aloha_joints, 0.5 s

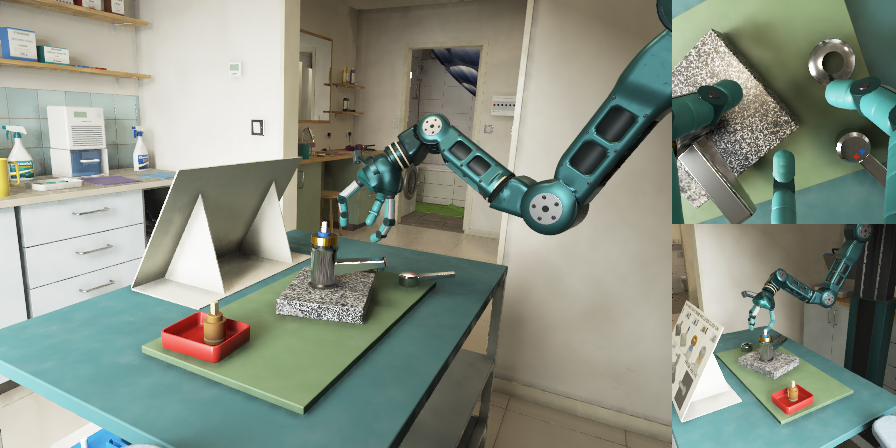R joints 19 21 100 31 -75 130, 591 -117 144, 33 -10 -94, -82 -51 -24, 67, tips 0 -42 152, 36 21 152, -36 21 153. Torso joints 756. Camera 266 819 371, 38 -90 -22, -92 -39 4
[0.332, 0.373, 1.751, 0.538, -1.302, 2.270, 0.45, 0.000, -0.042, 0.152, 0.036, 0.021, 0.152, -0.036, 0.021, 0.153, 0.756]

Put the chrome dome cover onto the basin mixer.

[0.468, 0.384, 1.521, 0.693, -1.261, 1.903, 0.46, 0.000, -0.042, 0.152, 0.036, 0.021, 0.152, -0.037, 0.021, 0.153, 0.756]
